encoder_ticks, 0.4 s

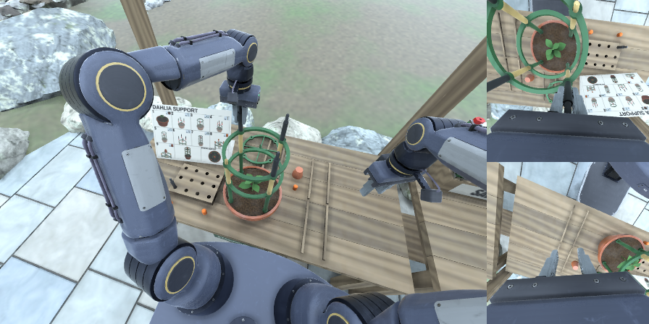R joints -22 10 -23 109 -18 63 -18, 391 -258 403, 0 0 -100, -43 90 0, 38. L joints -11 30 4 77 -22 79 20, 515 167 453, 0 0 -100, 0 100 0, 15. Torso joints 576. Base. Camera 43 20 900, 56 16 -81, 28 -96 0
1799,2157,1786,3288,1841,2762,1847,38,1922,2386,2096,2925,1799,2952,2276,15,576,0,0,2048

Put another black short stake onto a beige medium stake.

1799,2157,1786,3287,1841,2762,1847,38,1924,2388,2095,2929,1798,2946,2276,36,576,0,0,2048
